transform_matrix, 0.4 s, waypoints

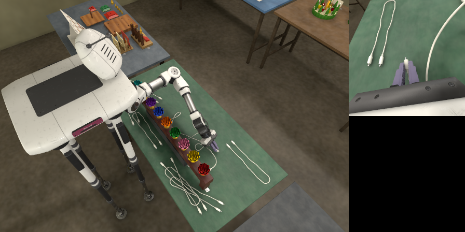R 590 -422 842, 18 -64 -75, -97 -26 -1, 10. Base. Camera -20 -858 2248, 32 47 -82, 81 -58 -2
matrix: 0.189 -0.965 0.181 0.590 -0.723 -0.262 -0.639 -0.422 0.664 -0.010 -0.748 0.842; gripper: 0.010
base: 0.000 0.000 0.000

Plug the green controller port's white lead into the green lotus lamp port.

matrix: -0.169 -0.982 -0.087 0.568 -0.814 0.189 -0.550 -0.391 0.556 -0.022 -0.831 0.909; gripper: 0.000
